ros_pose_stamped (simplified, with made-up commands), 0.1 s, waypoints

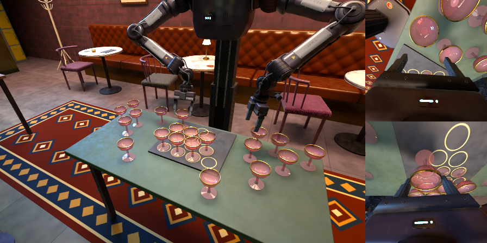R 333 -91 884, 40 7 -91, -17 98 0, 79. L 286 270 893, 8 -11 -99, 85 53 1, 97. Base. Camera 1124 351 1399, -74 -41 -53, -48 88 -2
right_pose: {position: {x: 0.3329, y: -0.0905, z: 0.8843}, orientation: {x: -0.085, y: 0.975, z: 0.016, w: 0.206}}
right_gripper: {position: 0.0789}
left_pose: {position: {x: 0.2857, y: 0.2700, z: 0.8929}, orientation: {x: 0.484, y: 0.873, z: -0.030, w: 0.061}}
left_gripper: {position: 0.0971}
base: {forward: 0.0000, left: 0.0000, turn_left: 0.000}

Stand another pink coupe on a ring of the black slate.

right_pose: {position: {x: 0.3407, y: -0.0412, z: 0.8768}, orientation: {x: -0.088, y: 0.975, z: 0.018, w: 0.205}}
right_gripper: {position: 0.0690}
left_pose: {position: {x: 0.2523, y: 0.3140, z: 0.8780}, orientation: {x: 0.494, y: 0.869, z: -0.007, w: 0.014}}
base: {forward: -0.0003, left: 0.0007, turn_left: -0.001}
